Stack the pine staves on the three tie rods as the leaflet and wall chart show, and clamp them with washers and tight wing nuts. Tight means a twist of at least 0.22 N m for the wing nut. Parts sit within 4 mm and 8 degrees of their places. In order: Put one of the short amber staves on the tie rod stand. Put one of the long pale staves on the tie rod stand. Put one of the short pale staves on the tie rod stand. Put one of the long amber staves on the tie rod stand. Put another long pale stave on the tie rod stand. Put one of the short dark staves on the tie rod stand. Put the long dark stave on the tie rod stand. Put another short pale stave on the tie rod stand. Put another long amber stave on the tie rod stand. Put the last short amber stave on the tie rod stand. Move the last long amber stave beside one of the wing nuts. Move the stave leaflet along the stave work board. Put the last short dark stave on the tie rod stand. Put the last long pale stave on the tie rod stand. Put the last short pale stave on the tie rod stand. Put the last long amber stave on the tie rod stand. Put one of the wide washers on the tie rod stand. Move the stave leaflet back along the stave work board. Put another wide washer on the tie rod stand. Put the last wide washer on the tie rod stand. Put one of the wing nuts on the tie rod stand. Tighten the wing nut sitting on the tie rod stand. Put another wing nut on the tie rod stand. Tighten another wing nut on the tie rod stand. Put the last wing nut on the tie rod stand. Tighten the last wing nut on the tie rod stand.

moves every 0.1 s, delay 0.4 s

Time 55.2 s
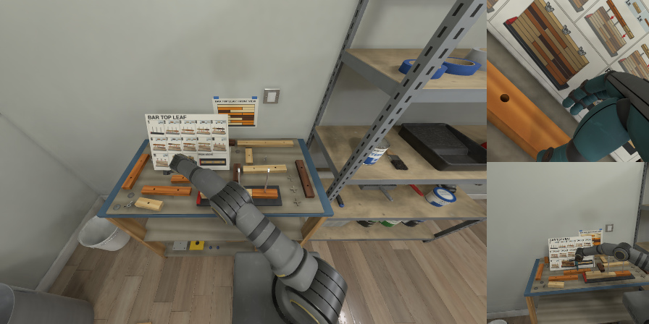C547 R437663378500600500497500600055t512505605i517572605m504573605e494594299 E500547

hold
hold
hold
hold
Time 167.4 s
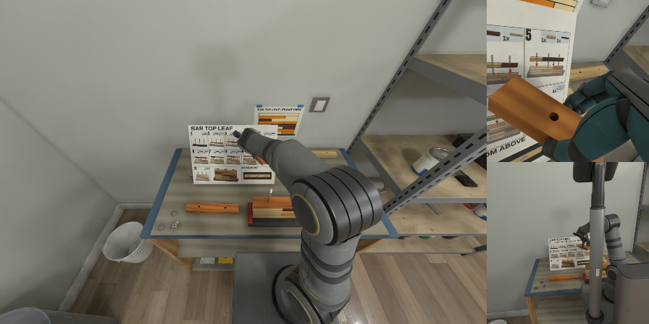C547 R518624373483595526583500556035t512515604i517562605m503563605e529551276 E500547

hold
hold
hold
hold
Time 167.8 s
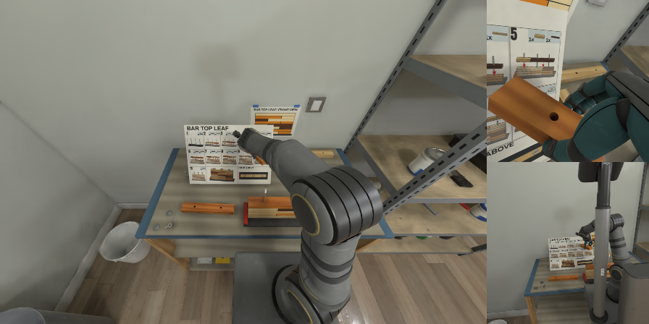C547 R519624373483595526583499556035t512515604i517562605m503563605e532551276 E500547

R511492503500497500500
R523485506500494500500t503523494
R541481510500489500500
R554483513500485500500
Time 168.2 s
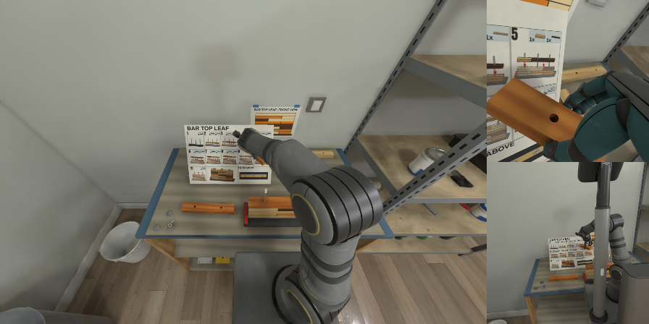C547 R518624373483595526583499556035t511515604i517562605m503563605e532551276 E500547

R564487514500481500500
R567489511500479500500
R568491503501477500500
R566492492501476500500t504522495
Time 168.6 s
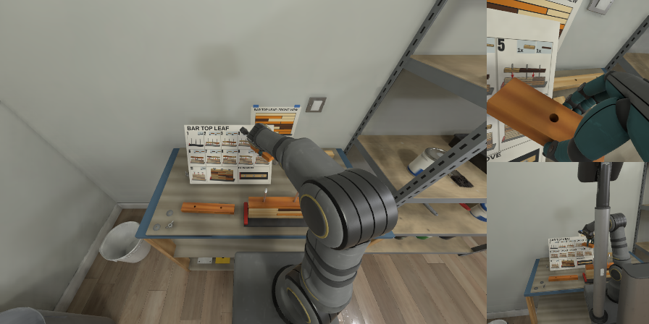C547 R526620375481595524578500562035t511515604i517562605m503563605e534551274 E500547

R562494480501476500500
R557496470501476500500
R550497461501476500500
R545498455501475500500
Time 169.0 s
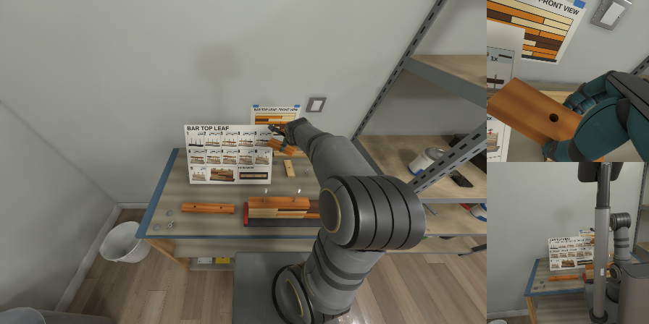C547 R548616378475595519561500579035t511515604i517562605m503563605e540550272 E500547

R540498450501475500500
R538500447501476500500
R536501445501478500500
R535501445500480500500
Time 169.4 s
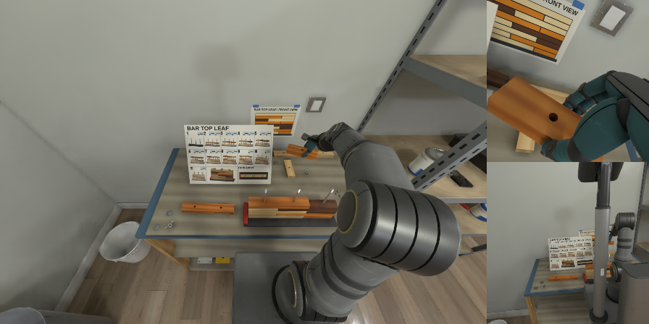C547 R568615365471595511535500594035t513515605i517562605m503562605e545549266 E500547

R531501450500483500500
R526501459499487500500
R516501474499492500500
R508501487
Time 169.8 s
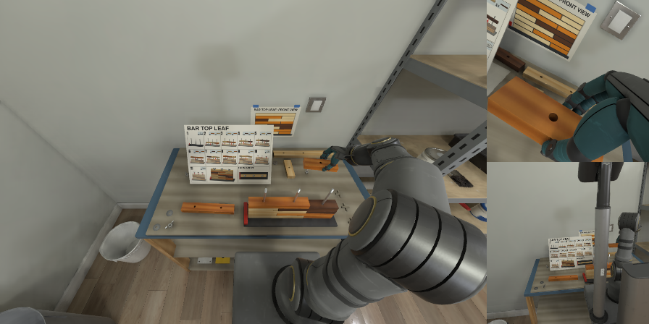C547 R581615347469595505510498599035t513515605i517562605m503562605e547549263 E500547

hold
R500501500499499500500
R500500501
hold
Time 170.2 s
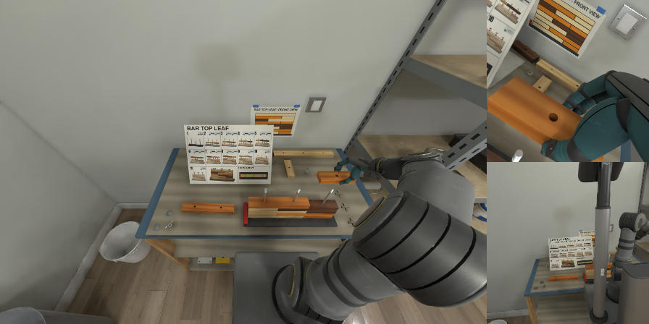C547 R587615337469595502499497600035t513515605i517562605m503562605e548549263 E500547

hold
R497502493500500502500
R494504486500500503500
R492506482500500503500t501523494
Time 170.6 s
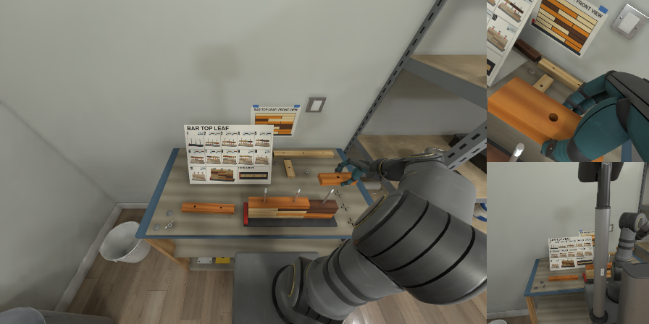C547 R588616336469595501498498600035t513515605i517562605m503562605e548549263 E500547

R493508484
R495508490499500502500
R498507495
R500506499
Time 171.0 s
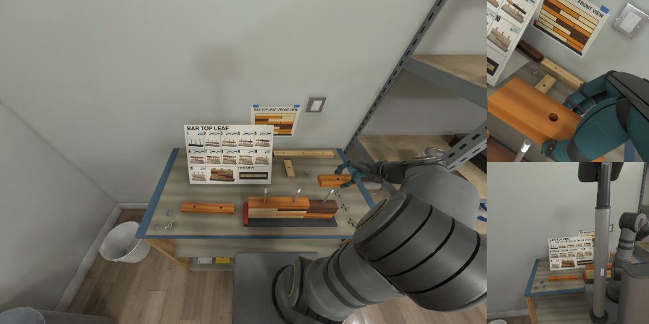C547 R586616333467594501498498600035t513515605i517562605m503562605e548549262 E500547

R501506500
R501507501
R500506500
R500505501
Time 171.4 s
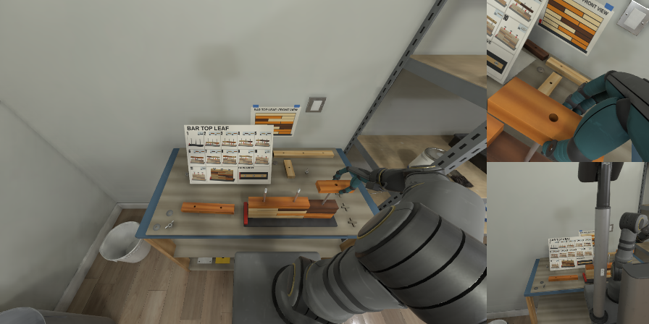C547 R585619330465594500498499600035t512515604i517562605m503562605e547548259 E500547

hold
hold
hold
hold
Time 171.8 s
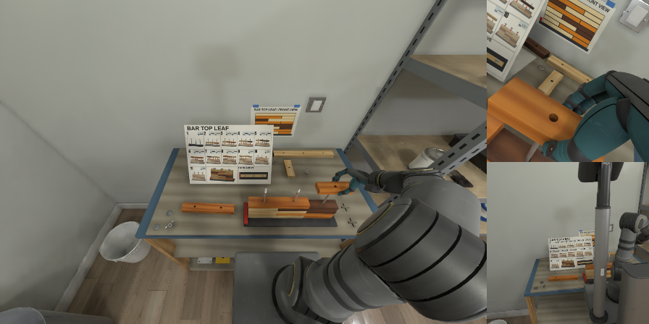C547 R585621330465594500498499600035t512515604i517562605m503562605e547549260 E500547

R500503500500501500500
R500506500
R500509500499502500500
R500509501499501500500
R500510501
R500509501
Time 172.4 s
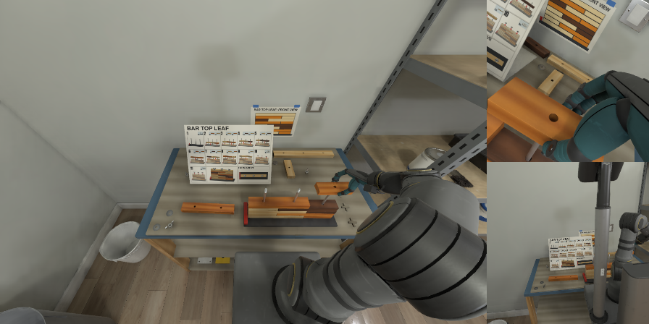C547 R585622330465594500498499600035t512515604i517562605m503562605e547549260 E500547

hold
R500503501
hold
hold
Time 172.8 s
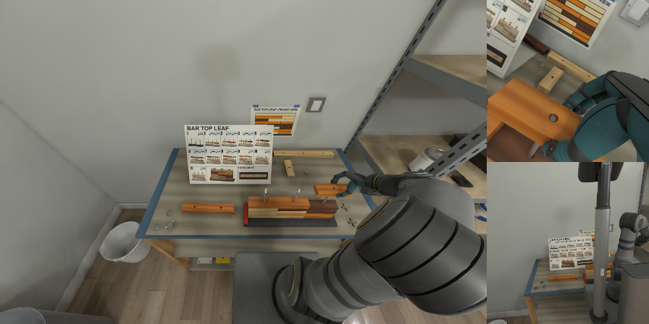C547 R585625330465594500499500600035t512515604i517562605m503562605e548549262 E500547

hold
R501508500
R501518500
R501530500500500501500
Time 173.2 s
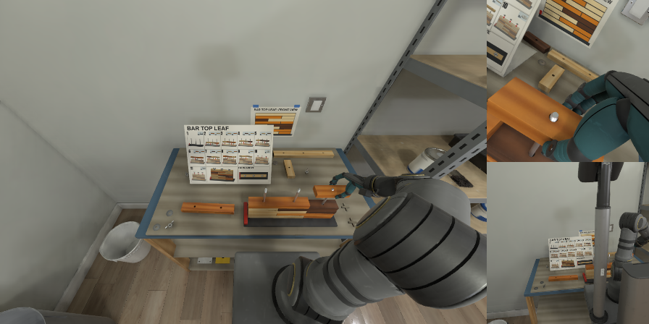C547 R585626330465594500499499600035t512515604i517562605m503562605e548549262 E500547

R500535501
R501532501
R502525501
R502518500
R502515500
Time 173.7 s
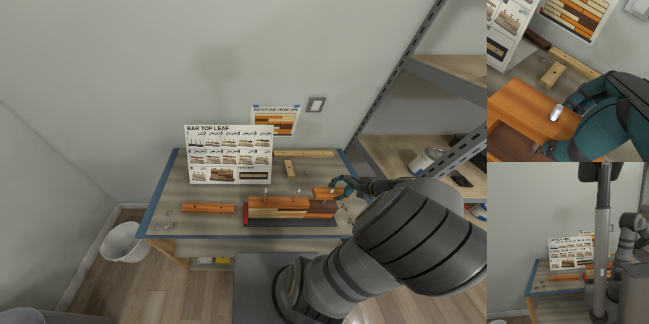C547 R585633330464593500499499600035t512515604i517562605m503562605e550549267 E500547

R501514500
R501514501
R501513501
R501511501
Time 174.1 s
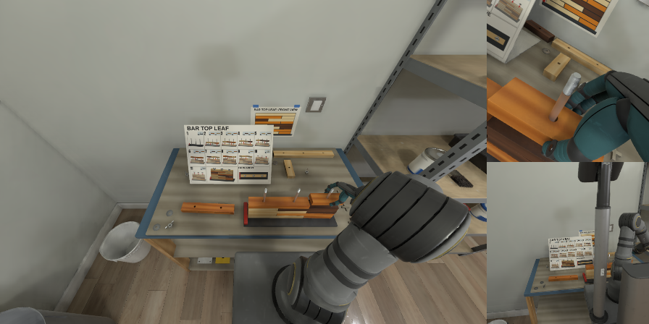C547 R585641330464593500499499600035t512515604i517562605m503562605e552551273 E500547

R501507500
hold
hold
hold
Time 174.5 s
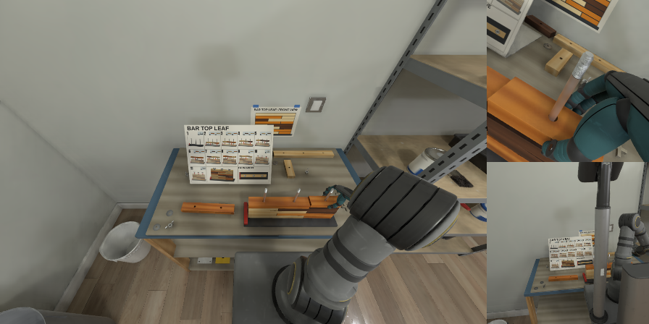C547 R585646330464593500499499600035t512515604i517562605m503562605e554552276 E500547

Rt501512498i500492498m500496499
Rt499500500i500499500m500499500
R501500500t500499500i500501500m500501500
Rt500499500i500502500m500502500
Rt500498500i500502500m500502500
Rt500498500i500502500m500503500
R500499501t500492500i500508500m500508500
Rt500493500
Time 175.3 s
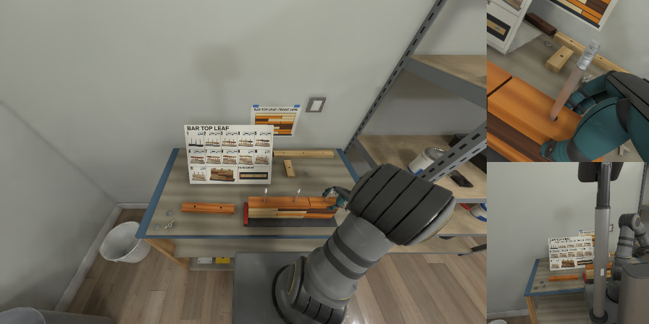C547 R585647330464593500499499600038t513513605i518564605m503564605e554552276 E500547

Rt500495500
hold
R500493501
R500479501
R500462501
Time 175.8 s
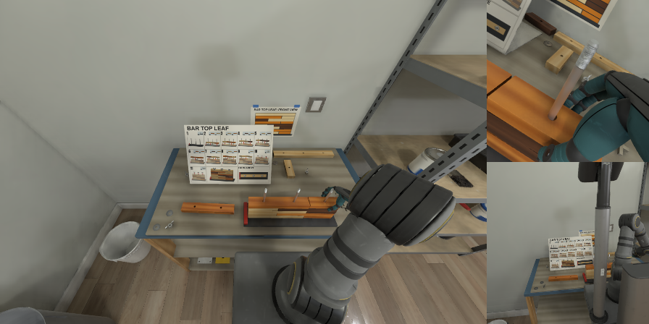C547 R585647330464593500499499600051t513507605i518570606m503571605e554552276 E500547

R499446501
R496437503
R491433506t500501500
R482436513
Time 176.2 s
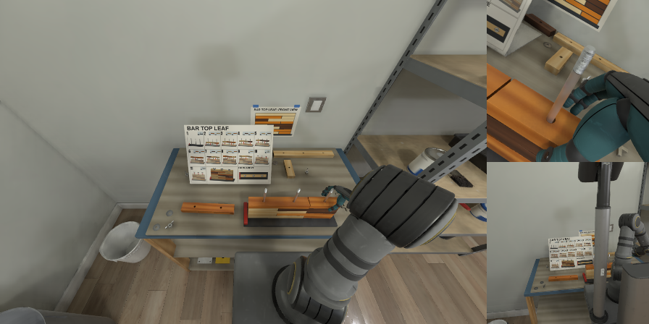C547 R585643330464593500499499600055t513505605i518572605m503572605e552551272 E500547

R471444520
R460458529
R451475535
R445491539500500500500
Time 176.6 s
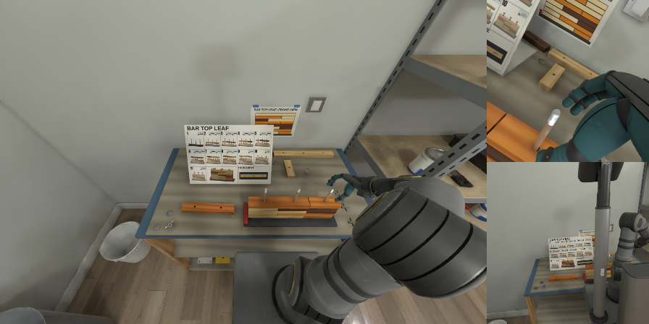C547 R584626331465593500499499600055t513505605i518572605m503572605e548549262 E500547

R443505540500500498500
R442513539500500497500
R442518538501500496500
R441519536501501495500
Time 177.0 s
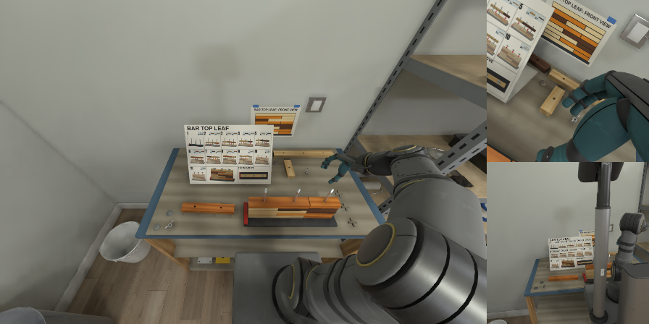C547 R570610340465594500499500600054t513506605i518572605m503572605e544548254 E500547

R440520534501501495500
R438520530500501494500
R436520525500501494500
R434520518500501494500
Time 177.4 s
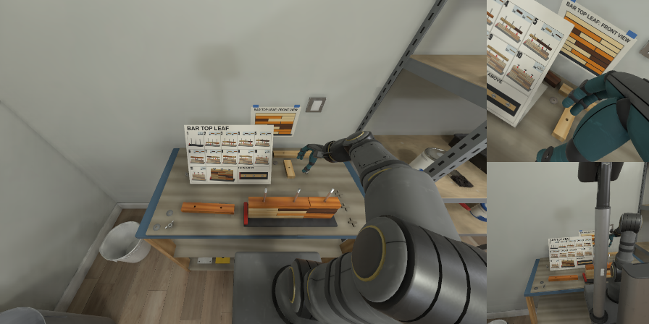C547 R553613352467595500499500600054t513506605i518572605m503572605e543548256 E500547

R432520511501501494500
R431519502501501494500
R431518494501501494500
R432516486500501494500
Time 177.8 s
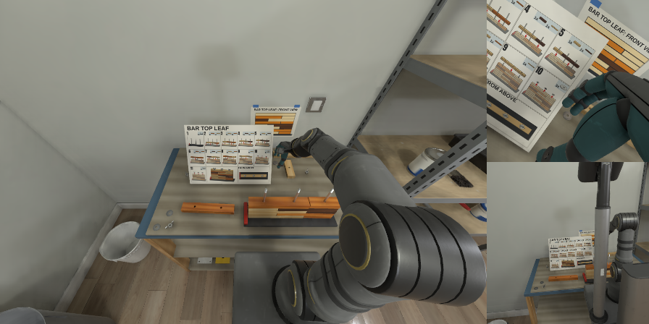C547 R533619362474597500500501600054t513506605i518572605m503572605e542548262 E500547

R435515479500501494500
R438513472500501493500
R440513467500501493500
R442515464500501494500
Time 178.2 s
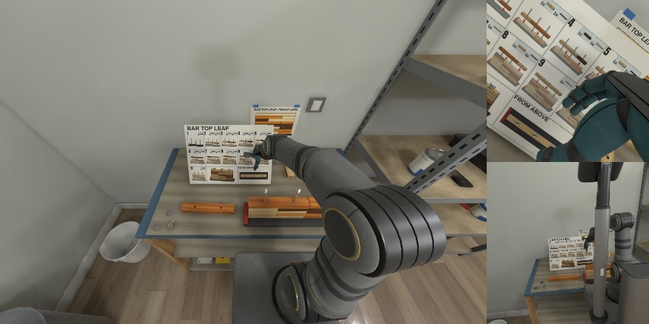C547 R511626363481598500501500600054t513506605i518572605m503572605e539549267 E500547

R443518464500501494500
R446525465500501495500
R449533467500501495500
R456543470500501496500
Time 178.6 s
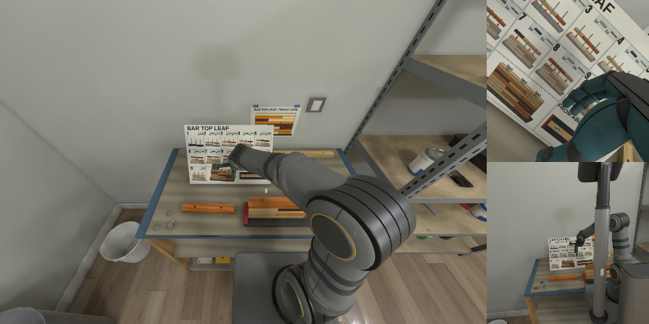C547 R487631353490600500502500600054t513506605i518572605m503572605e534550270 E500547

R465551476500501496500
R476554483
R486551491
R494539496
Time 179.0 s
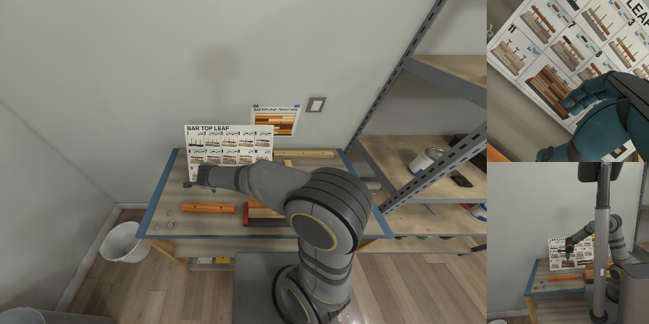C547 R471639343496600500503500600054t513506605i518572605m503572605e528552275 E500547

R499523499
hold
hold
hold
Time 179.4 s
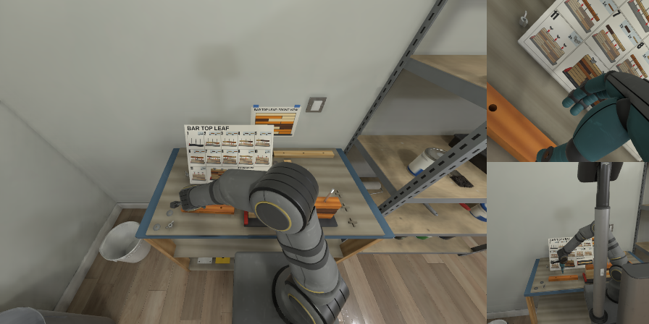C547 R461656336500600500504500600054t513506605i518572605m503572605e517558283 E500547

hold
hold
R502499500
hold
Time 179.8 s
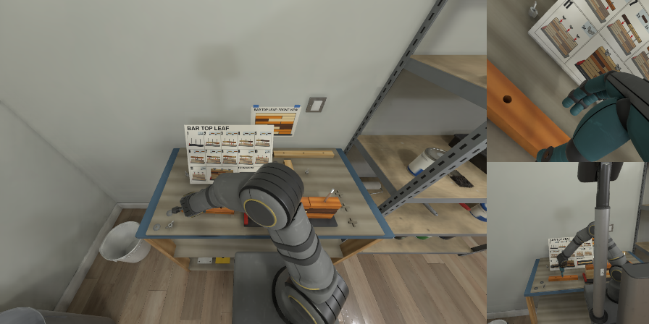C547 R461662335500600500504500600054t513506605i518572605m503572605e514561285 E500547

R502499501
hold
R501499501
hold
R501499500
R501500500
R502507501
R502515502
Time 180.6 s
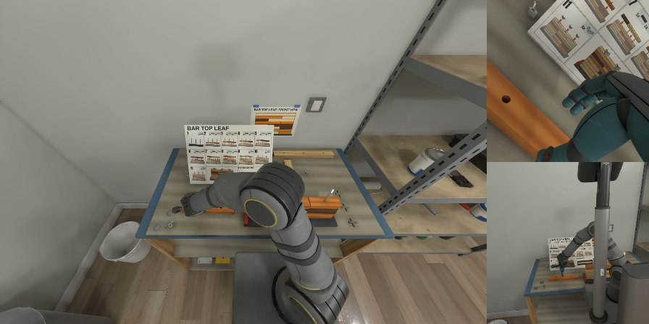C547 R461661336500600500504500600054t513506605i518572605m503572605e514560284 E500547

R502522502
R501523501
R501522501
R501518501
R501512500
hold
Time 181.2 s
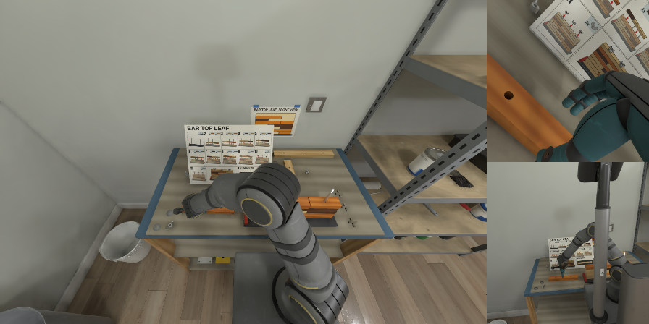C547 R461665336500600500504500600054t513506605i518572605m503572605e512562286 E500547

hold
hold
hold
Rt500505500i500495500m500494500
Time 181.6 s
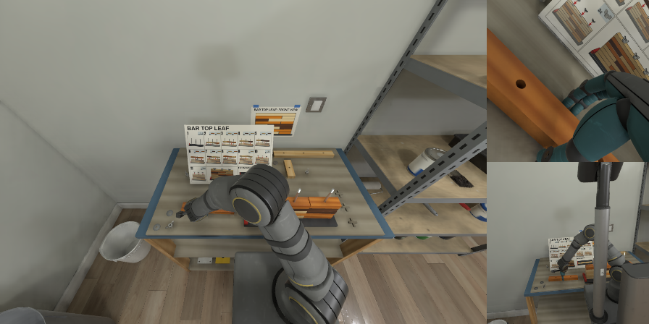C547 R461672336500600500504500600054t513506605i518572605m503572605e509565288 E500547

Rt500511500i500489500m500489500
Rt500511500i500488500m500488500
Rt500511500i500488500m500488500
Rt500500499i500497500m501500500
Rt500509498i500496499m500499499
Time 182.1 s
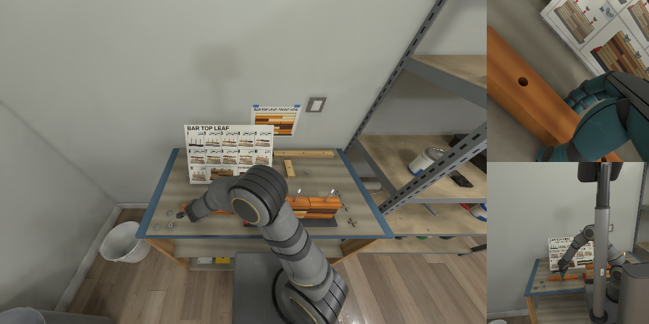C547 R461672336500600500504500600045t513510605i518568606m503567605e509565288 E500547

Rt501518496i500492497m500497498
Rt502523495i500488497m500494498
R501497501t502521495
R501494501t502522495i499485497m500491498
R501489501
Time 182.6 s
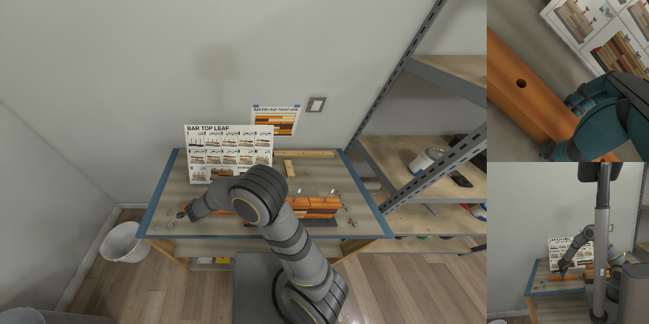C547 R461672336500600500504500600037t513514604i518562606m504563605e509565288 E500547

R501483500
R501479500
R501476500
R501479500
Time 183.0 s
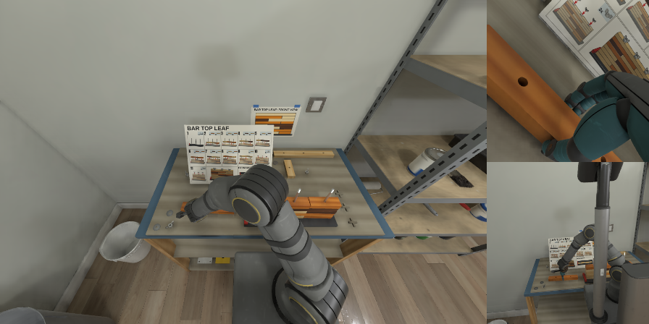C547 R461671336500600500504500600035t513515604i518562605m503562605e509565287 E500547

hold
hold
hold
hold
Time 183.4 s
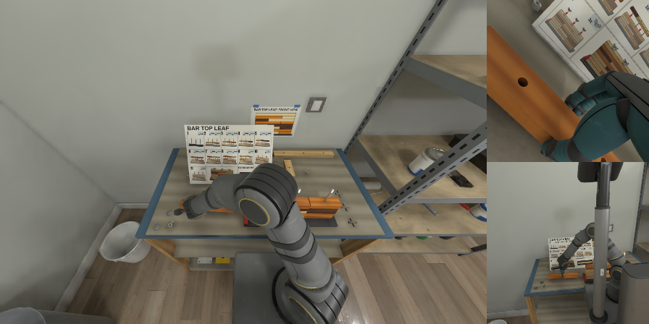C547 R461665336500600500504500600035t513515604i517562605m503562605e512562286 E500547

R502485501
R503470502
R509452505
R516443508
R527441513
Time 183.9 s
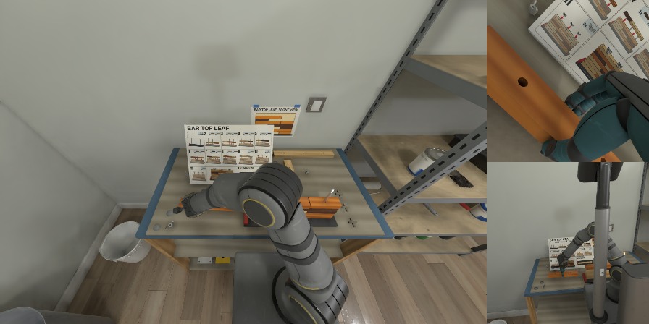C547 R461663336500600500504500600035t513515604i517562605m503562605e514561285 E500547

R536445518
R546455523
R553465527
R560476530
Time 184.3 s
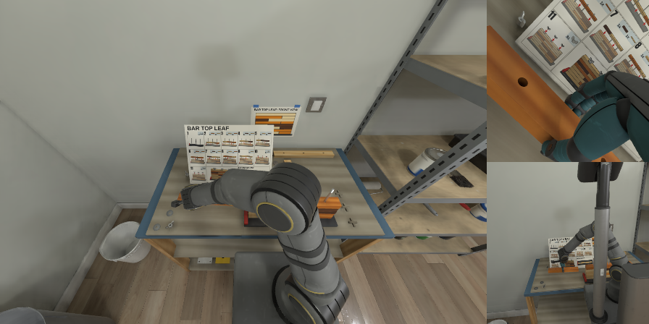C547 R463650337500600500504500600035t513515604i517562605m503562605e520556280 E500547

R563483531
R564490530500499499500
R565493529500496499500
R566495528500493499500
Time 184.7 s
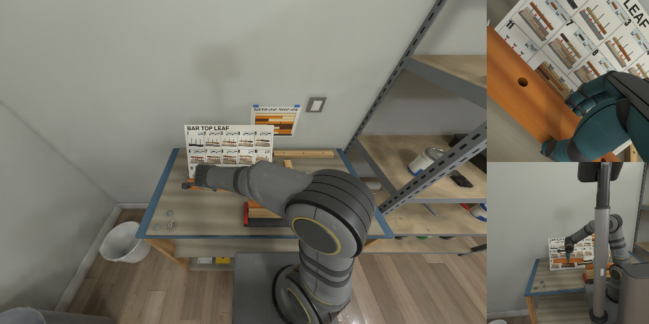C547 R476634344500600500504500600035t513515604i517562605m503562605e531551272 E500547

R567496527500491500500
R568497524500489500500
R568498523500488500500
R569498521501487500500
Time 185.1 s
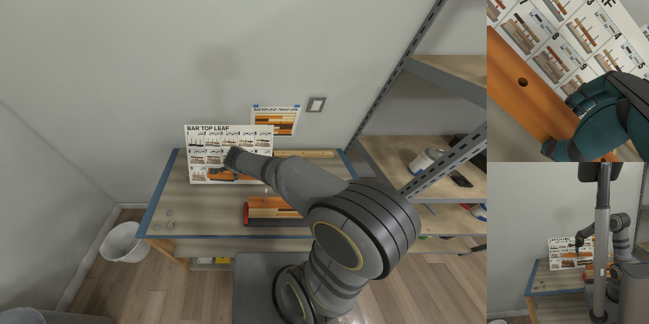C547 R497630354500600500502500600035t513515604i517562605m503562605e536549267 E500547

R569499520501486500500
R570499519501485500500
R570500518501485499500
R569500517501484499500
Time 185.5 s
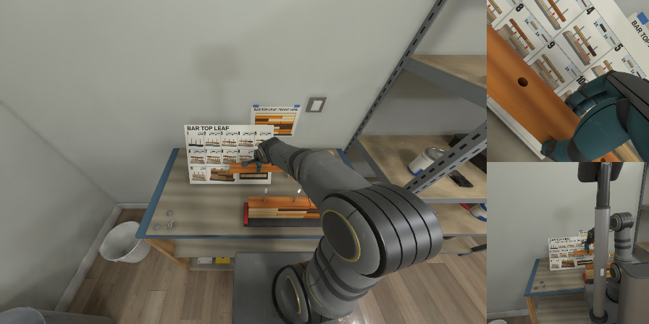C547 R519629362500600499491501600035t513515604i517562605m503562605e540549267 E500547

R569501516501484500500
R569501515501484500500
R570502514501484500500
R570504514501484500500
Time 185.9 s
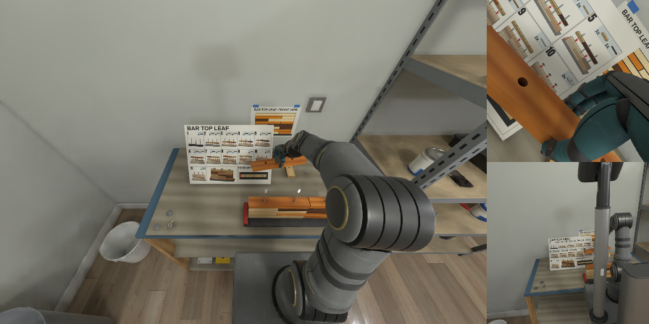C547 R542629369500600499475501597035t513515604i517562605m503562605e543550273 E500547

R569508513500484500500
R567516513500485500500
R564525512500486500500
R557536511501487500500t500522494
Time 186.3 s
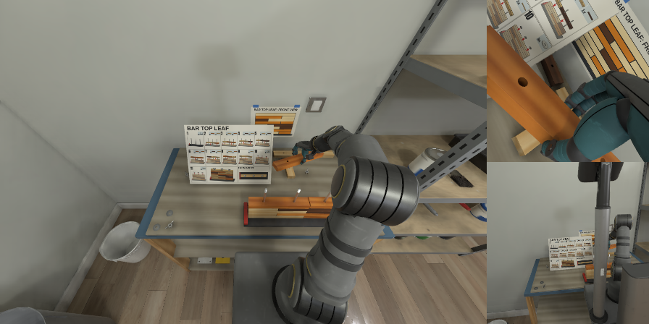C547 R568630374500600500456500590035t513515604i517562605m503562605e553556287 E500547

R549546509501487499500
R536555507501488499500
R526560505500489499500
R515557503500492500500
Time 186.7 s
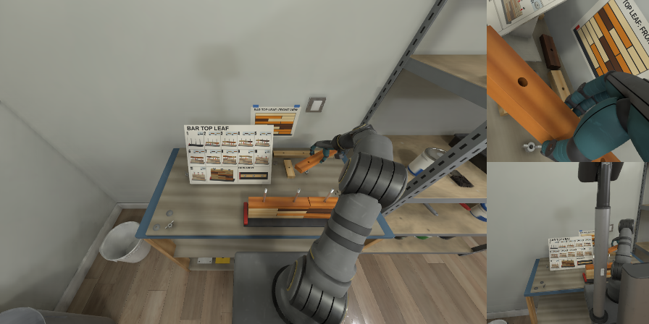C547 R587634378500600500443500582035t513515604i517562605m503562605e564565296 E500547

R508548501500494500500
R503531501
R501515500t502522495
hold
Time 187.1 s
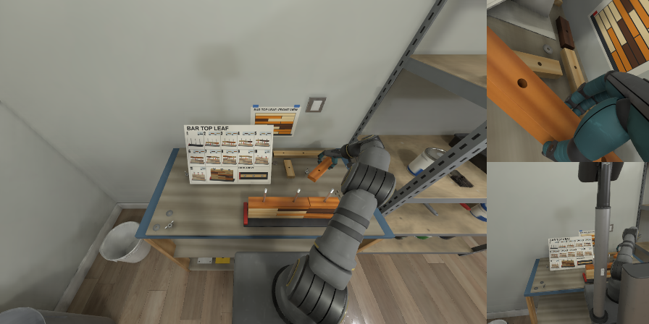C547 R601651381500600500431500573035t512515604i517562605m503562605e575583305 E500547

hold
hold
hold
hold
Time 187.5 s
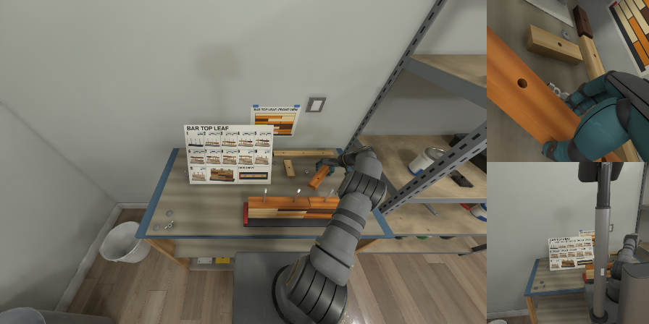C547 R603664381500600500427500569035t512515604i517562605m503562605e579593307 E500547

R499499500
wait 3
Rt503522495m501492497
hold
hold
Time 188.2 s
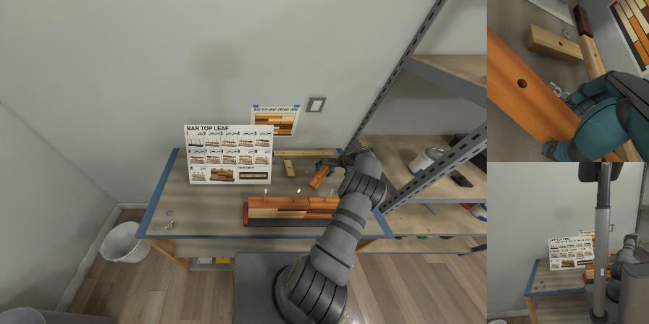C547 R603664381500600500428500569035t512515604i517562605m503562605e579592307 E500547

R500507500
R500515500
R500521500
R500520500
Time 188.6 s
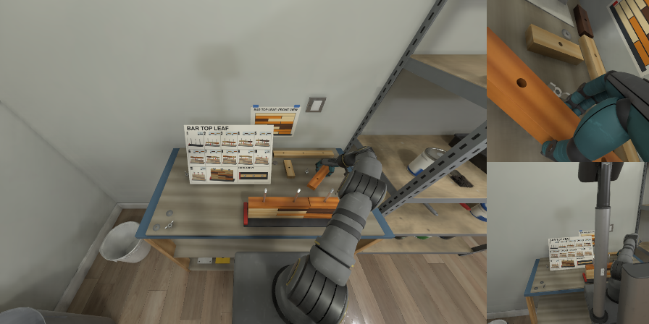C547 R603664381500600500428500569035t513515604i517562605m504562605e579592307 E500547

R499515500
R499511499
R500506500501500500500
R500502500
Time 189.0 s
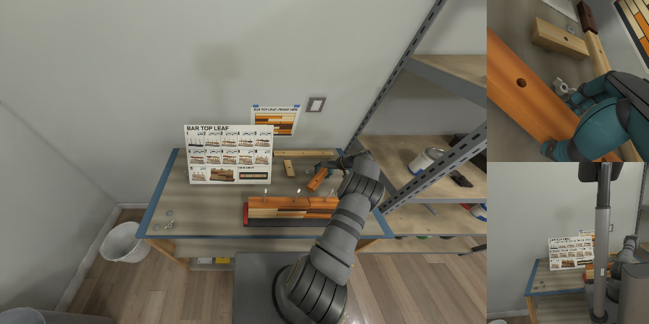C547 R603670381500600500427500569035t513515604i517562605m504562605e579595308 E500547

R500500500
hold
hold
hold
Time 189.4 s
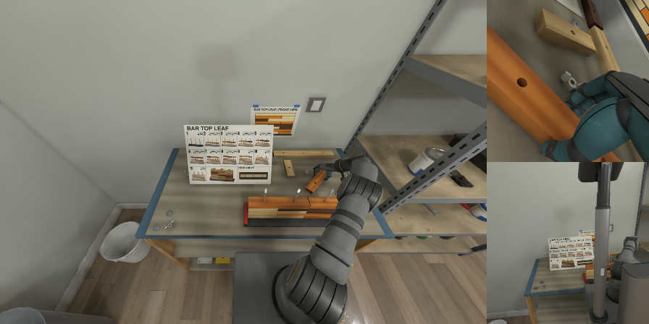C547 R603673381500600501428499569035t513515604i517562605m504562605e580596308 E500547

Rt502517497i500489498m500494499
R500499500t500506499i500496499m500498499
Rt500499500i500501500m500501500
Rt500499500i500501500m500501500
Rt500498500i500502500m500502500
Rt500498500i500502500m500502500
Rt500495500i500506500m500506500
Rt500493500i500509500m500508500
Rt500495500i500507500
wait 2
R499486500t500499500i500501500m500502500
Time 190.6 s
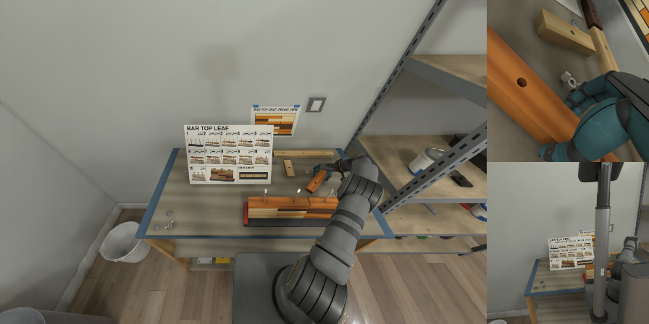C547 R603672381500600501427499569045t513510604i518567606m504567605e580596308 E500547

R498470501
R492452503
R486443506
R480437508e481468497
